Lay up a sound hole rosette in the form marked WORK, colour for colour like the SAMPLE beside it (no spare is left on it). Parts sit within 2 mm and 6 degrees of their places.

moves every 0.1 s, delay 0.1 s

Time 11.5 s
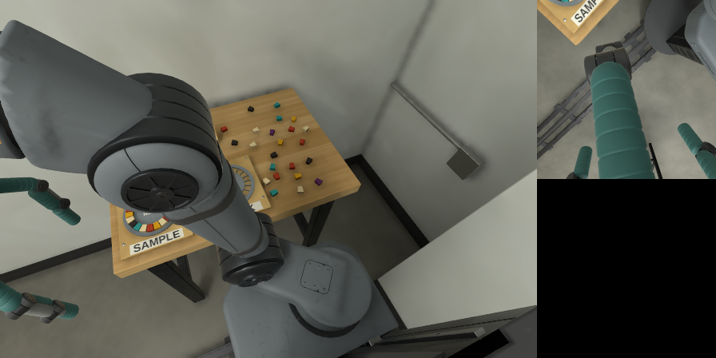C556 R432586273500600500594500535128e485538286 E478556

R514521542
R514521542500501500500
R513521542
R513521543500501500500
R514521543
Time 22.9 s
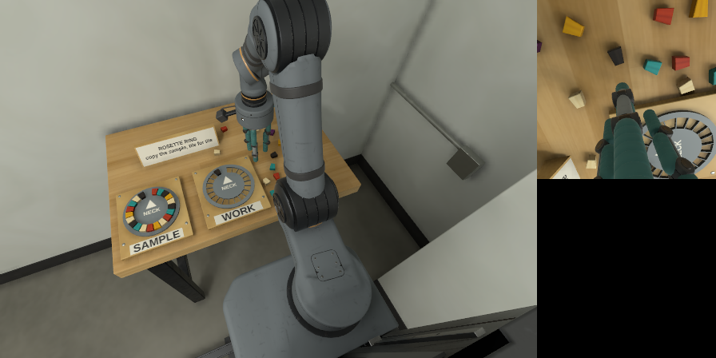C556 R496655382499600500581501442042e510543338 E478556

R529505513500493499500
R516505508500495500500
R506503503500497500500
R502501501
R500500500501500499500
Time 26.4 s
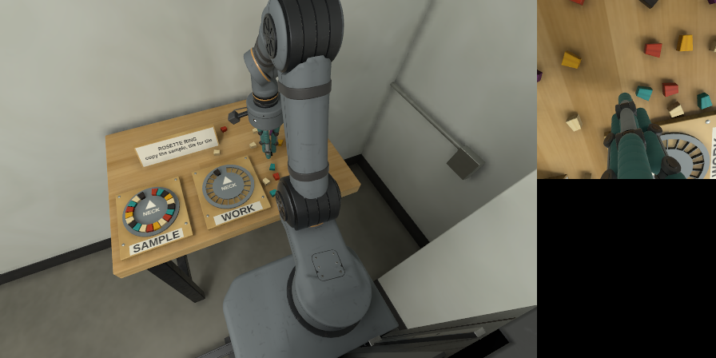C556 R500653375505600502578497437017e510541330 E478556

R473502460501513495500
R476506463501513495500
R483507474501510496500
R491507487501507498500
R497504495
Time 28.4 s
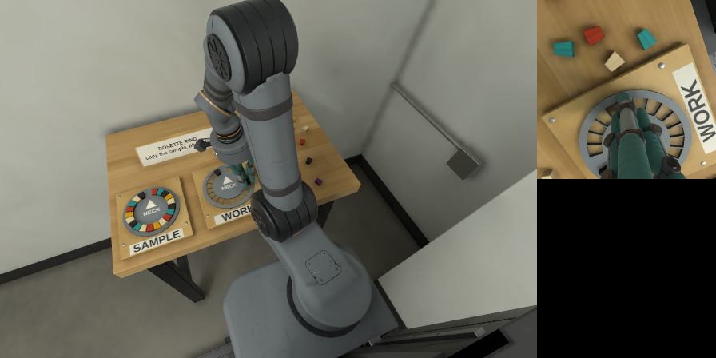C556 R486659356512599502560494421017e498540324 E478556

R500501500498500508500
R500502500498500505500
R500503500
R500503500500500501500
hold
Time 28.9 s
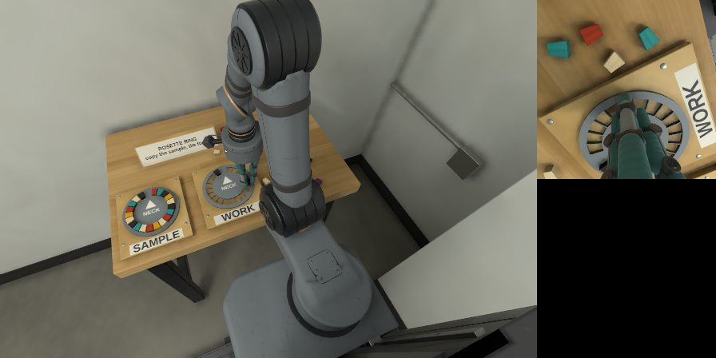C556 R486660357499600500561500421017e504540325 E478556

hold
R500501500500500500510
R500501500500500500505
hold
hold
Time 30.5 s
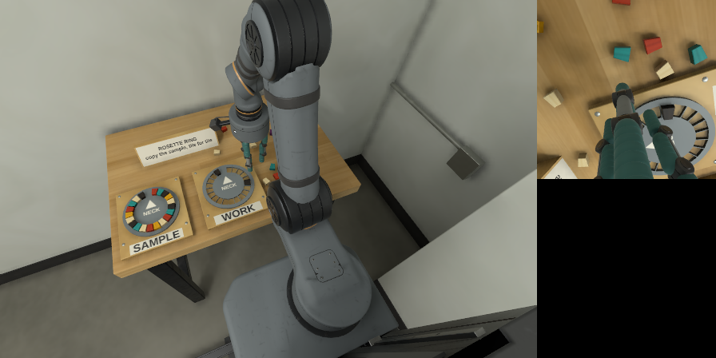C556 R491655374499600504571504430042e508541331 E478556

R513498550503493500500
R513498549503493500500
R513499549503493500500
R513500550504493499500
R513500550504493499500
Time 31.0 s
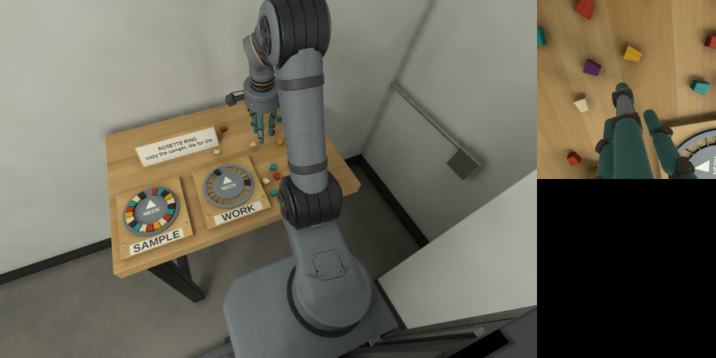C556 R498654401498600507581506441042e512548348 E478556

R513500550503493500500
R513500550503492500500
R513501550504492500500
R512501549504492499500
R511502548504492499500
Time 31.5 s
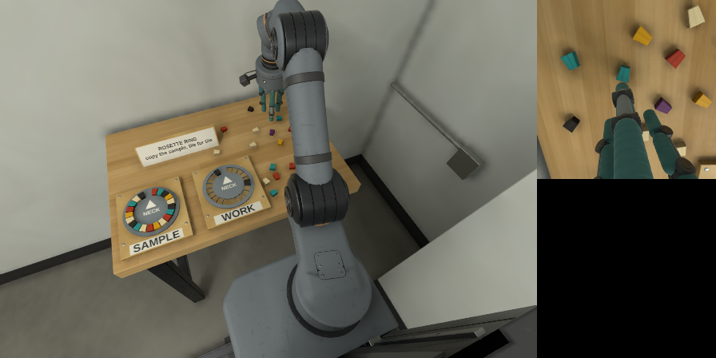C556 R506654429498599511588507454042e516562365 E478556

R511503545505492499500
R509504534504493499500
R505504521503494499500
R501502510503496500500
hold
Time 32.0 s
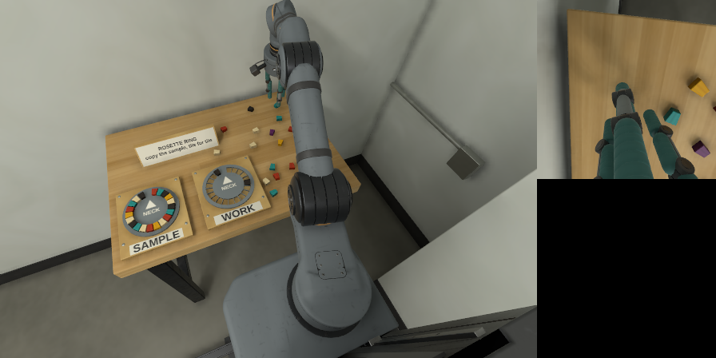C556 R511656448498599516594507467042e519581378 E478556

hold
hold
hold
hold
R500506498498500500488
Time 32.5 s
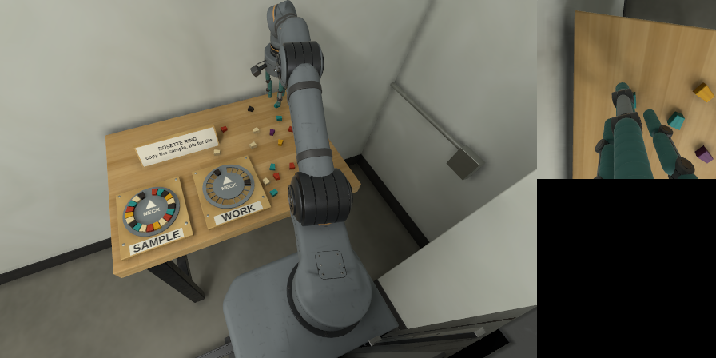C556 R511656449498598517595508468042e519580377 E478556

R500513497497500499500
R500515499
R500513501
R500509501
R500504501
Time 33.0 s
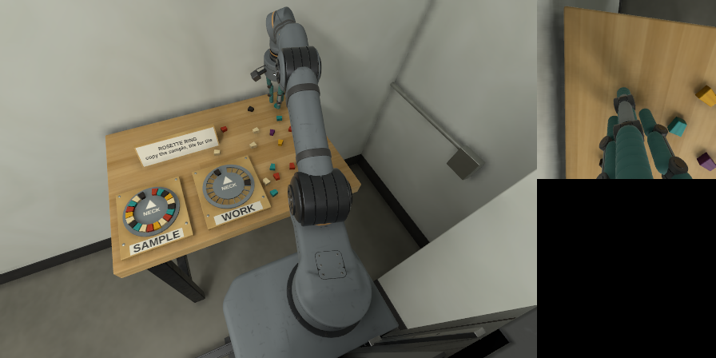C556 R511662448499599515595506468030e519584379 E478556

hold
hold
hold
R500500500500500500483
hold
hold
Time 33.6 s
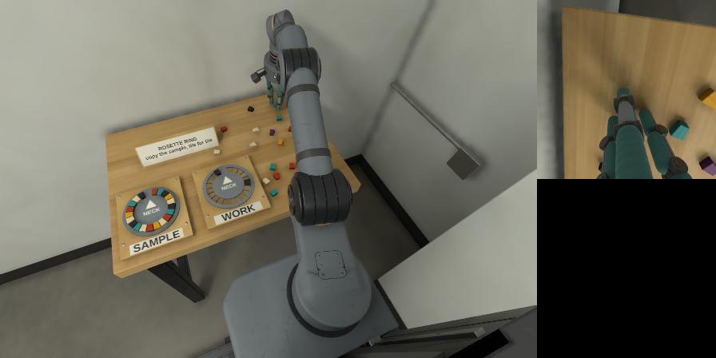C556 R511663448499599515595506468030e518585379 E478556

hold
hold
hold
R500500500500500500494
hold
hold
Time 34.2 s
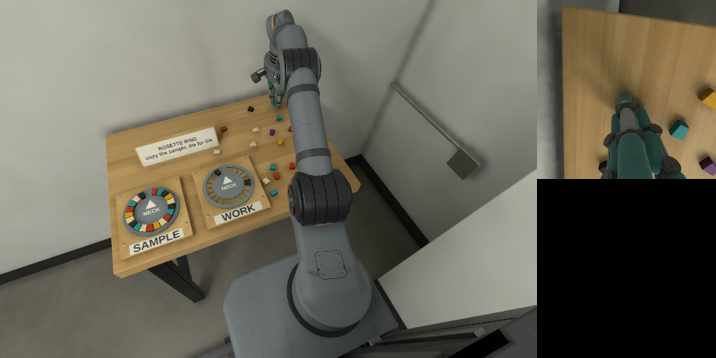C556 R511663448499599515595506468017e518585379 E478556

hold
hold
R500495500
R499489499500499500500
R497486495500497500500
R495486488500494499500
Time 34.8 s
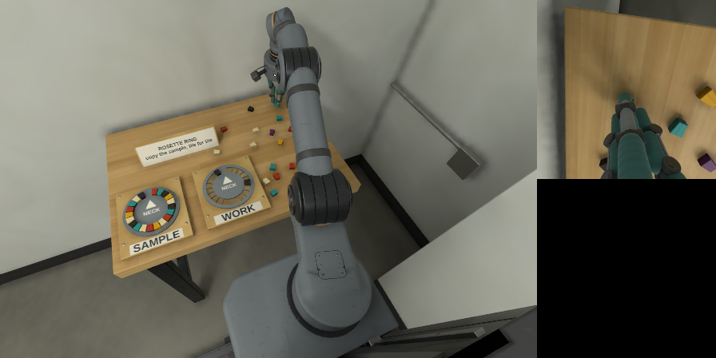C556 R511660448498599515595506469017e518582378 E478556

R490487476501492499500e503461479
R484488464502491499500e503454470
R482489455501491499500
R480492451500491499500
R479496450500491498500
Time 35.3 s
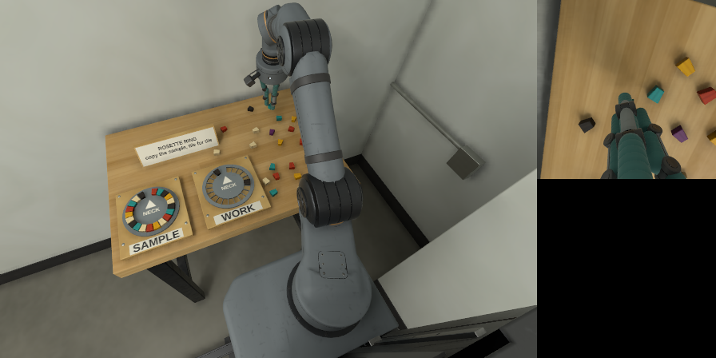C556 R503653431498598519599505485017e518559362 E478556

R480498450500492498500
R479499450500492498500
R479499450500491498500
R479500451500491498500
R479501451500492498500
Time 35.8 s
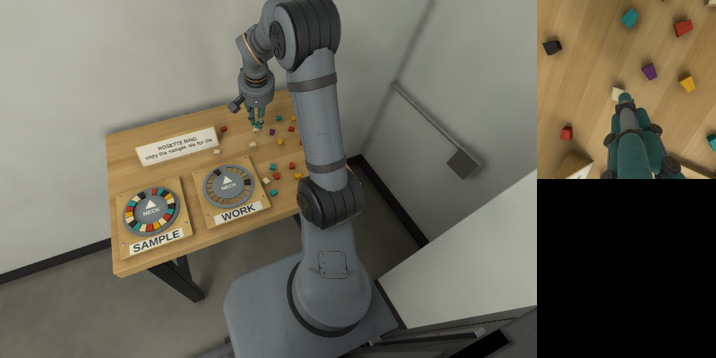C556 R493651407498598522600502500017e515548346 E478556

R479502451500492498500
R479502451500491498500
R479503453501490498500
R480505455501490497500
R485506465500491498500
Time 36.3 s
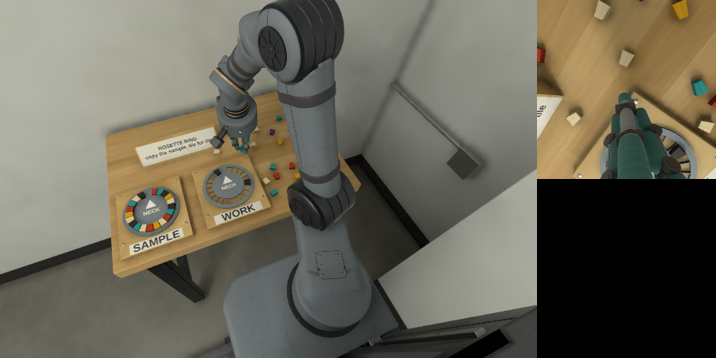C556 R480653378497597524598498519017e510541327 E478556

R490506479500493498500
R496504490500496499500
hold
hold
hold
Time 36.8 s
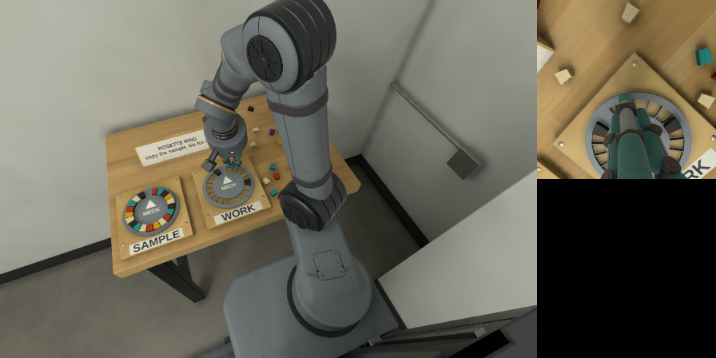C556 R476655369497597525596495527017e508540324 E478556

hold
hold
R500504500
R500508499
R499509500
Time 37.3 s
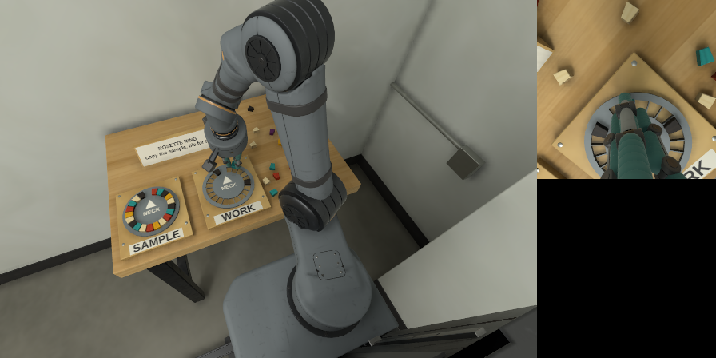C556 R476656369498597525596496527017e508540325 E478556

R499508500
R500505499
R500502499
R499500498
R499500497499499500500
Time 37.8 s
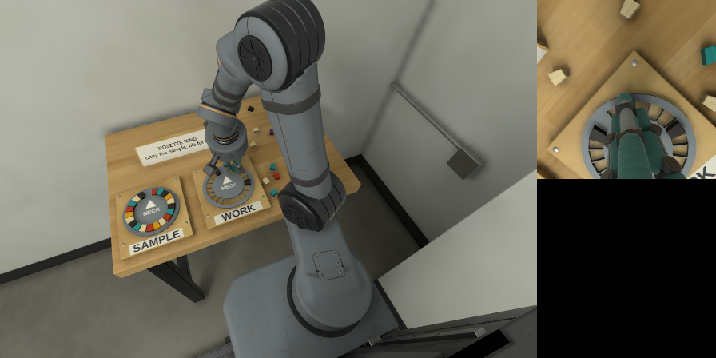C556 R476659369497597525596496527017e505541326 E478556

R499500497497499500500
R500501498495500501500
R501501500493500502500
R501501501491500502500
R500502501493500502500
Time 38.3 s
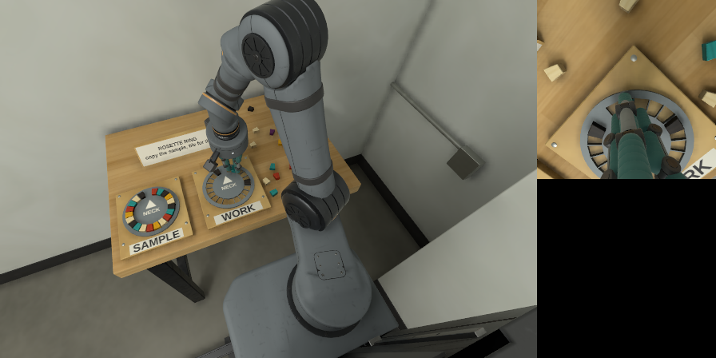C556 R476659368496599516596500528017e507542328 E478556

R500502500495500502500
R500502500497500501500
R500502500
R500502500
hold
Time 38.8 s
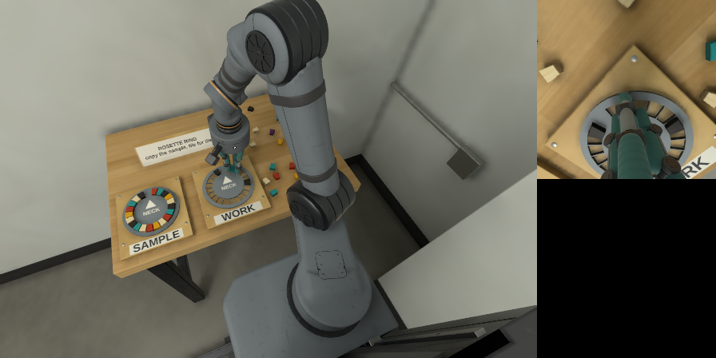C556 R476660369494599509596503528017e508543333 E478556

hold
R500501500500500500510
R500501500500500500504
hold
hold
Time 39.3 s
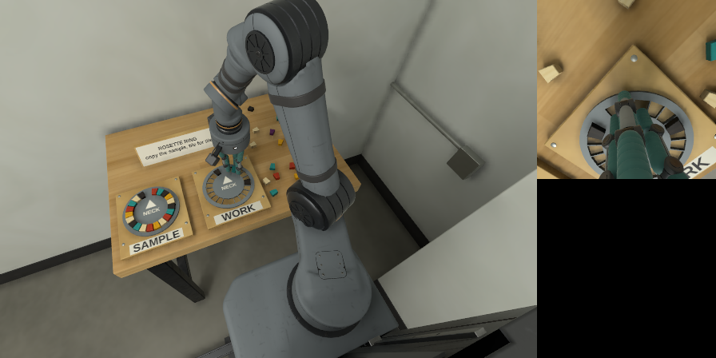C556 R476660369494599509596503528021e508543333 E478556

hold
hold
R500495500
R500491501
R501490508501500500500
R502492517501500500521
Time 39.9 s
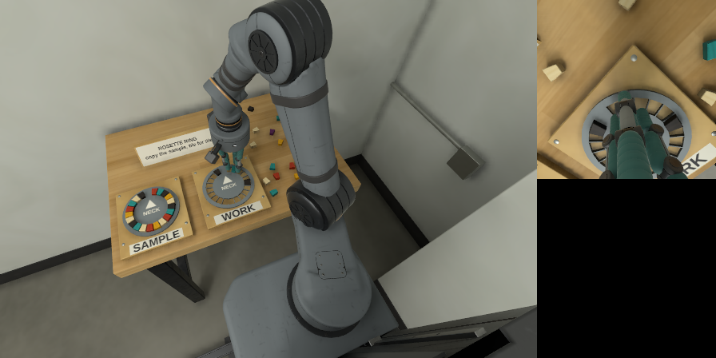C556 R476657369494599510596504528021e508543332 E478556

R503494532
R504495545501500499500
R505496551502500499500
R505497551
R505498551502500500500
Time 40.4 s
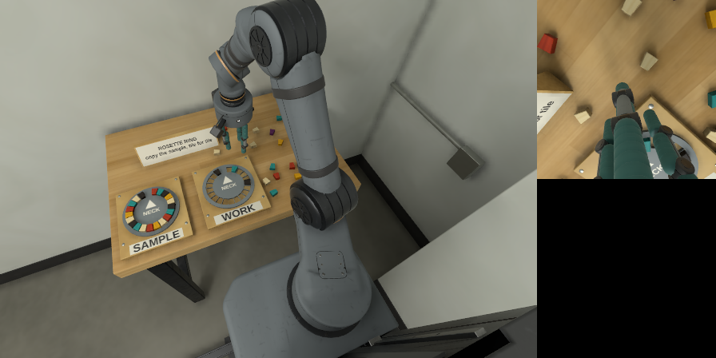C556 R478654390495599511596502528042e509546340 E478556

R505499552
R505499552502501500500
R505500551503501500500
R504501551503500500500
R504501551
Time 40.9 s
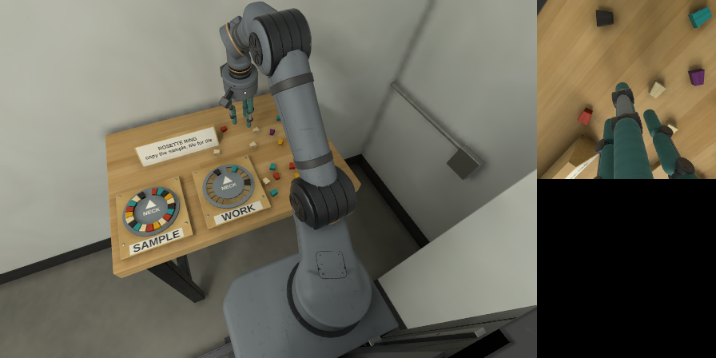C556 R481654418495599513596501527042e507558357 E478556

R504502550503500500500
R504503547
R502504536503500500500
R501505523
R500502512
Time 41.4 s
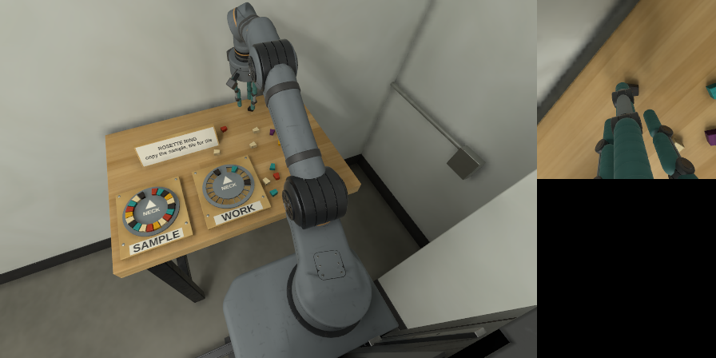C556 R484656442495599515596500528042e504580374 E478556

hold
hold
hold
hold
R500500500500504500488
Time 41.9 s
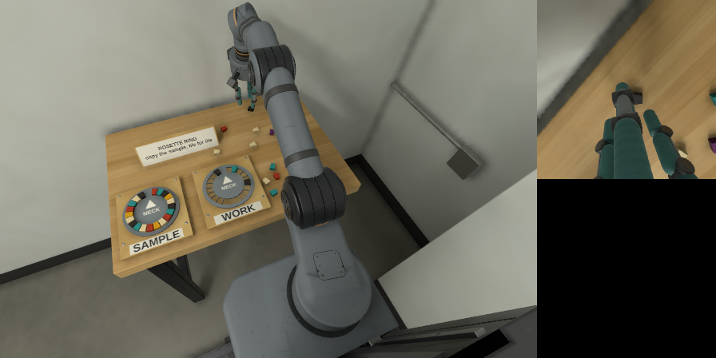C556 R483656443495599516596500528042e504581375 E478556

R500501500500510501500
R501501500499517502500
R503502500498522503500
R504503500498525504500
R503504499498525504500
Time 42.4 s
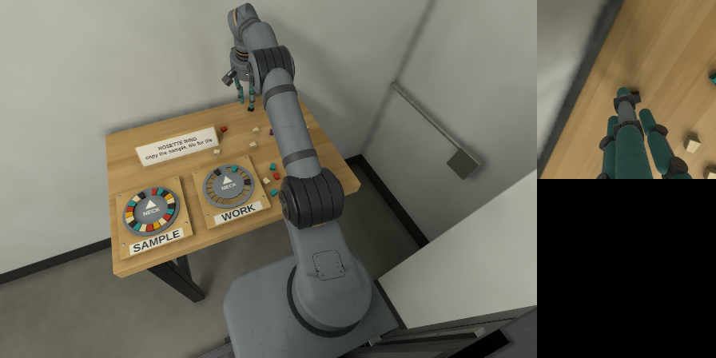C556 R484657443496599515600504499030e503582375 E478556

R503504499498525503500
R503506499498523503500
R502506500499517502500
R501505500499511501500
R500507500
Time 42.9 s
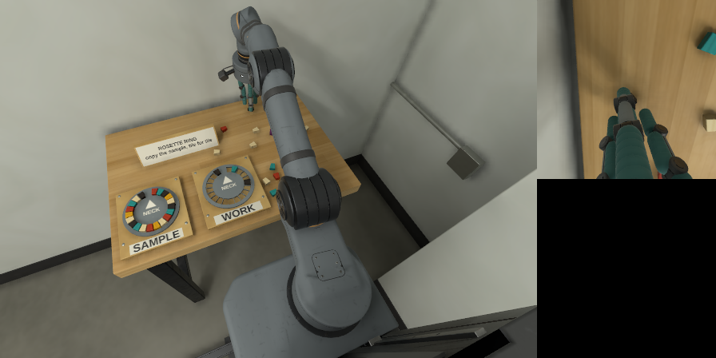C556 R486659443496599513591509460030e503583376 E478556

R500510501500501500500
R500508501
R500504501500500500482
hold
hold
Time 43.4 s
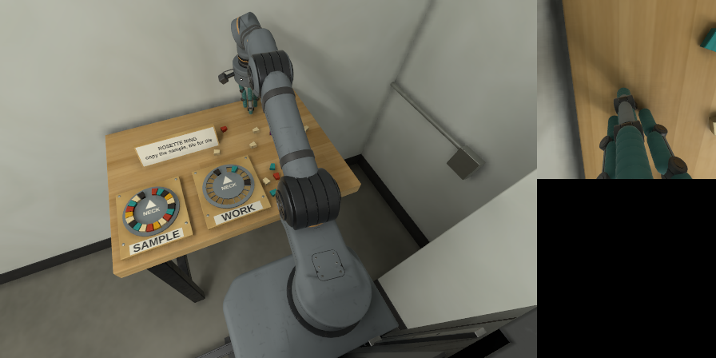C556 R486663443497599513590509457027e503585376 E478556

hold
hold
hold
R500500501500500500494
hold
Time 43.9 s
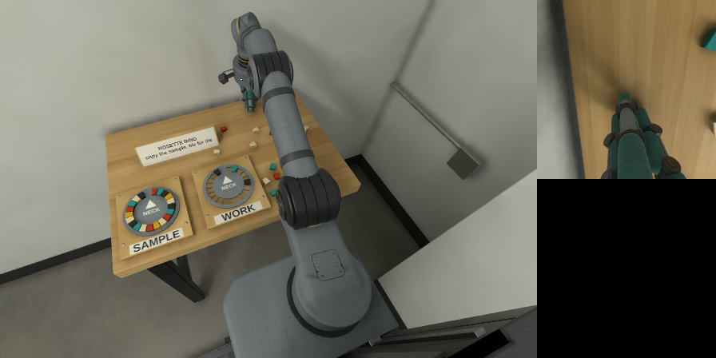C556 R486663443497599513590509457017e503585376 E478556

R500500500
hold
hold
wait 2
R500495500
R500490500
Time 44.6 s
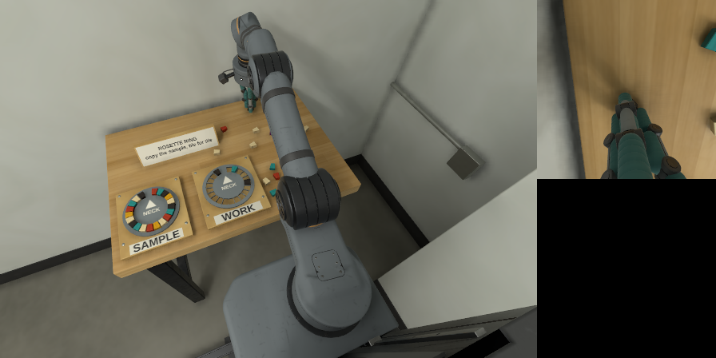C556 R486663443497599513590509457017e503586377 E478556

R500489498500497500500
R499490494499493500500
R496489483498489500500
R494488471497485500500
R491488461497483501500
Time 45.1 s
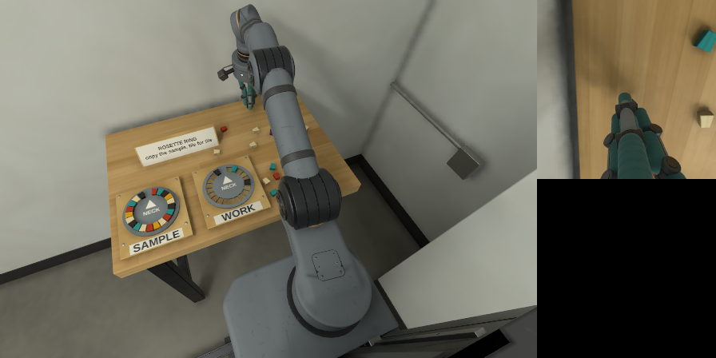C556 R485657440495599512594508466017e504580374 E478556

R490490455496483501500e506463476
R490493452496483501500
R490496451496483501500
R489497450496484501500
R489497449497484501500
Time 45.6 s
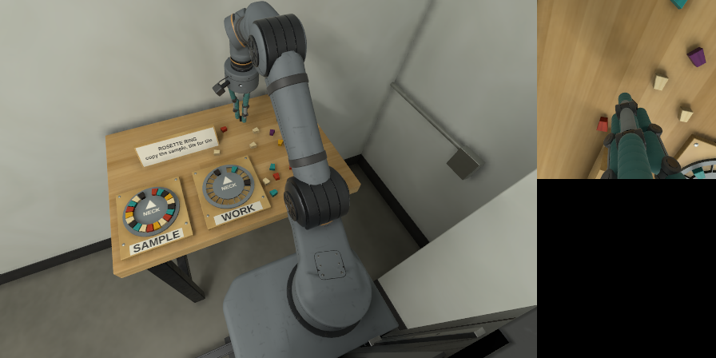C556 R479653413490599505600509501017e506557357 E478556

R489498449497484502500
R490499450497485502500
R489500451497485502500
R488500450497485502500
R489500450497484502500
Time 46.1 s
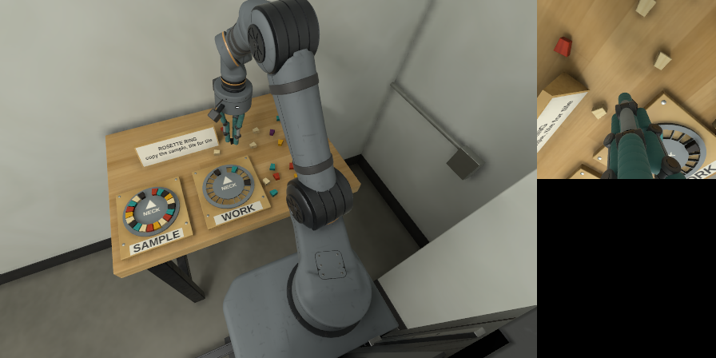C556 R473652389487599499596513527017e508548345 E478556

R489501450497484502500
R489502451498484503500
R488502451498484503500
R489502452498483504500
R490503455498483504500
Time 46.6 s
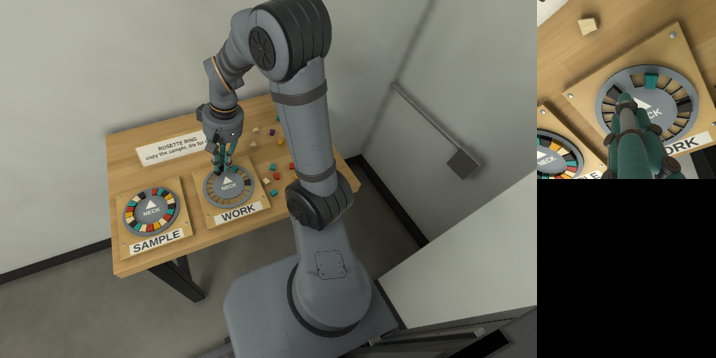C556 R467652362483598493583518553017e509543332 E478556

R492504462498483504500
R493504470498484504500
R495504482499488503500
R498503493499493502500
R500501498499497501500
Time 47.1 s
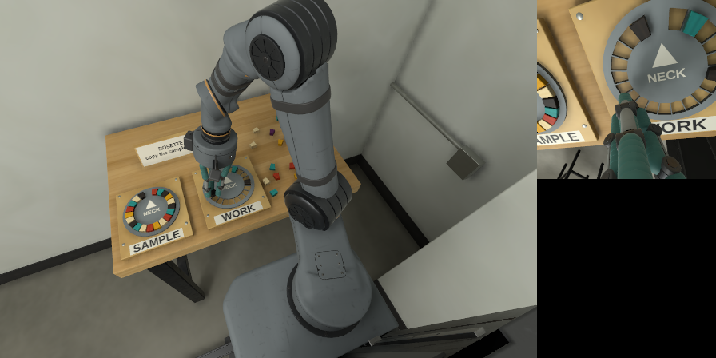C556 R463654343480597486562523575017e509541326 E478556

hold
hold
R499500500
hold
hold
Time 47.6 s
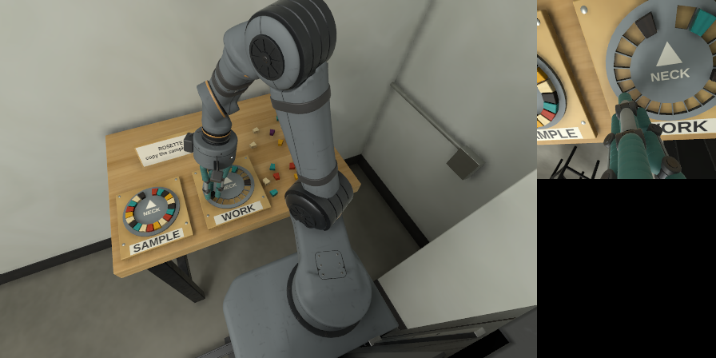C556 R463655343480597485560525576017e509541327 E478556

R500505500
R501509500
R501510500501499501500
R500508500
R500504500500500500500
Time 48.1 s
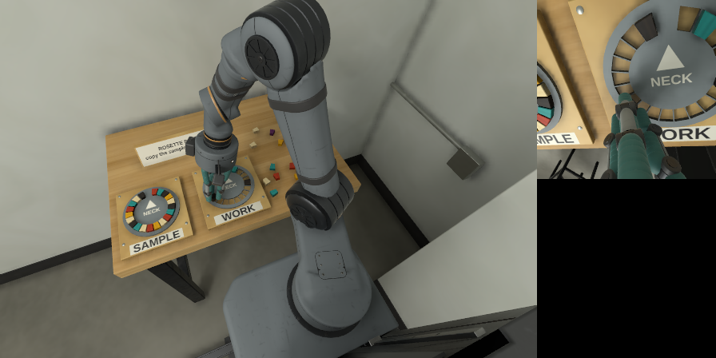C556 R463658343479597485559524577017e507542328 E478556

R501502501
R501501502
R502500503
R502500502502500499500
R502501502504500497500
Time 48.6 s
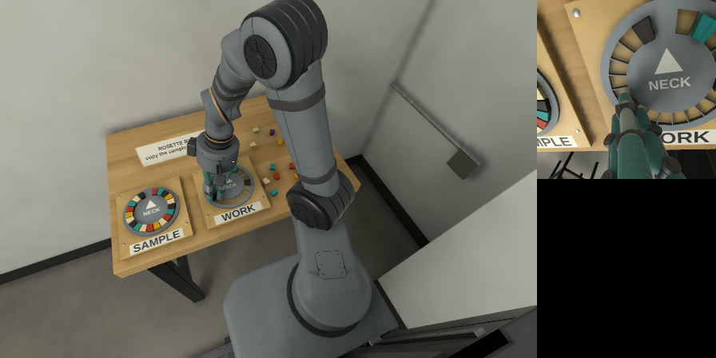C556 R463659344479597485559524577017e507543329 E478556

R500501500506500495500
R499501499507500494500
R499501499507500495500
R499501500505500496500
R499502500
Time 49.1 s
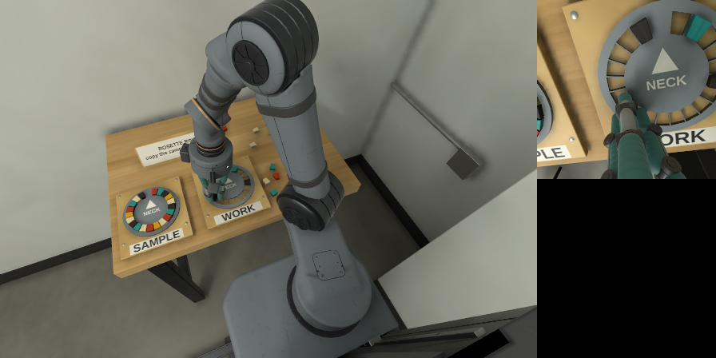C556 R463660343489599497561509579017e503541324 E478556

R500503500
R500502500
hold
hold
R500501500500500500510
R500501500500500500505
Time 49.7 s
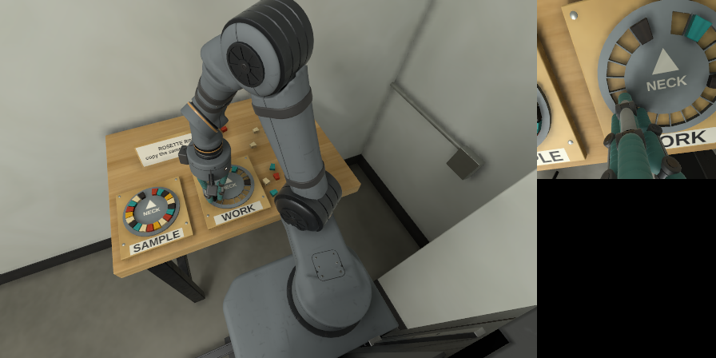C556 R463660343489599497561509579017e502541324 E478556

hold
hold
hold
hold
R500495500
R500491501
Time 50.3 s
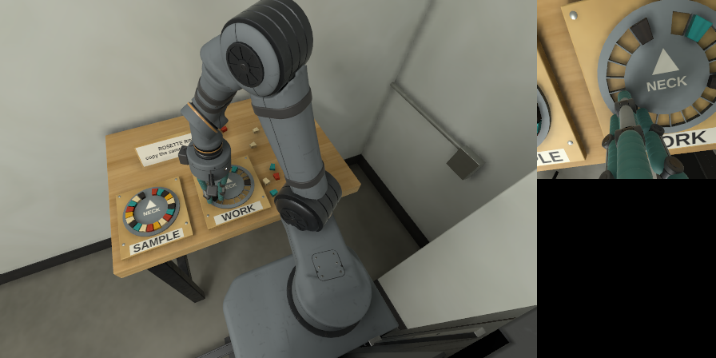C556 R463660343489599497561509579022e502541324 E478556

R502491504500503500500
R505494510500506499520
R513495524499510498500
R520495536499512498500
R524496543499512498500
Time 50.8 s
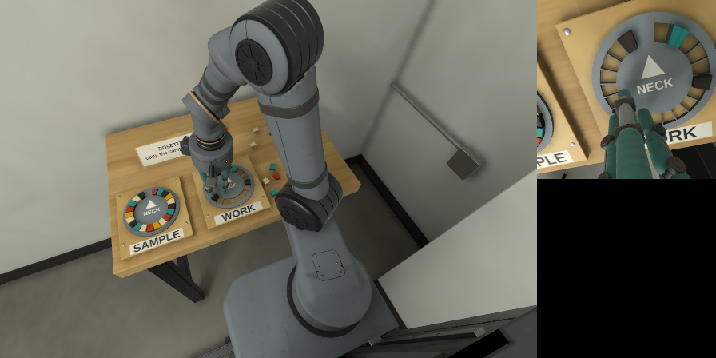C556 R466656349490599498568508573030e505541325 E478556

R524497543500511498500
R523498543500510498500
R523498543500510498500
R524499543501509499500
R524500543501509499500
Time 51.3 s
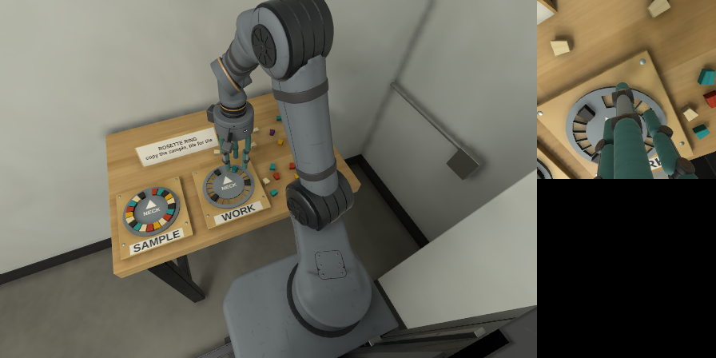C556 R480654374493600497583507556042e511545339 E478556

R524500543501509498500
R524500544501509498500
R523500543500510498500
R524500543501510498500
R524501543501509499500
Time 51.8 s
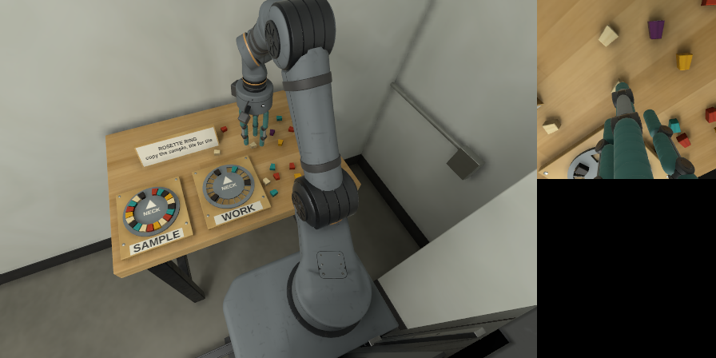C556 R492654396495600498591505542042e514550350 E478556

R524501543501509499500
R524501544501510498500
R523502543501511498500
R521503542502511498500
R520504539502512498500
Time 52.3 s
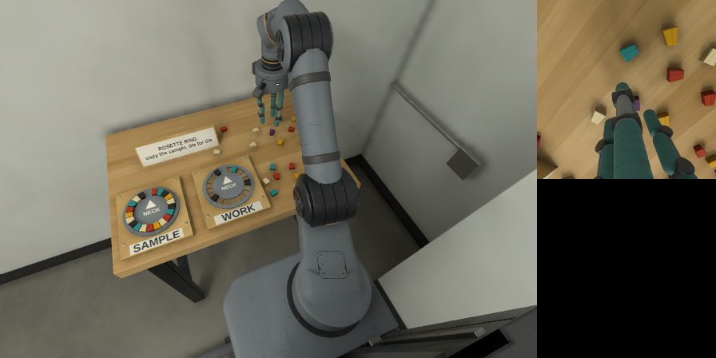C556 R506655419498600498597503524042e518563366 E478556

R514504527502510499500
R507504514502507499500
R501501506
R499500502
hold
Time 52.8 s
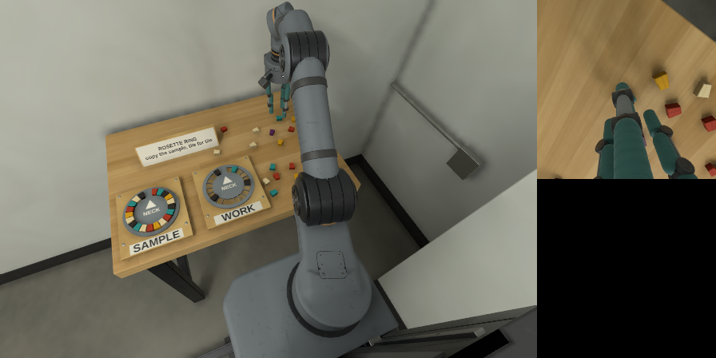C556 R512657431500600500600500509042e520573374 E478556

R500500500500500500500
hold
hold
R500506498500500500488
R500511496
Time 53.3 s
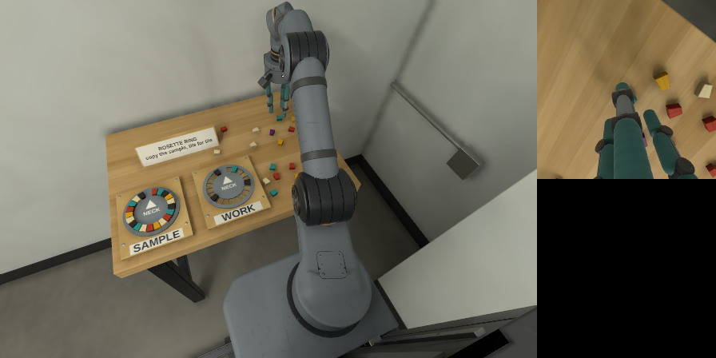C556 R512657431500600500600500509042e520573374 E478556

R500513497
R500512499
R500509500
R500505500
hold
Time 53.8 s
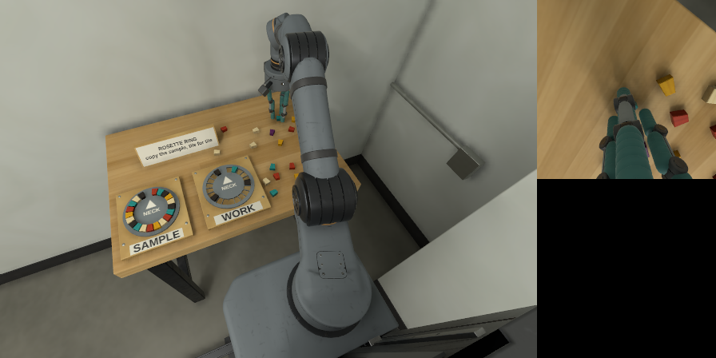C556 R512663430500600500600500509030e520574374 E478556

hold
hold
R500500500500500500483
hold
hold
hold
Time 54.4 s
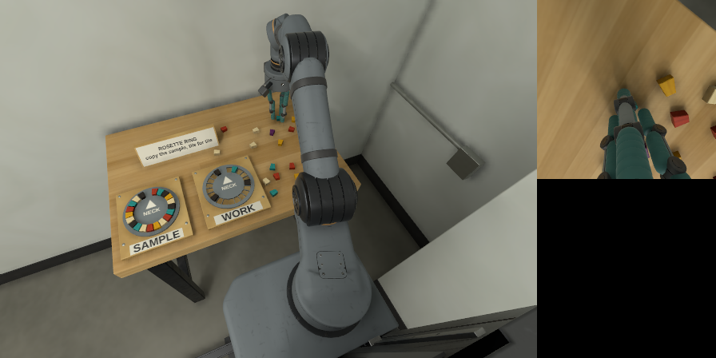C556 R512663430500600500600500509024e520574374 E478556

hold
hold
R500500500500500500494
hold
hold
hold
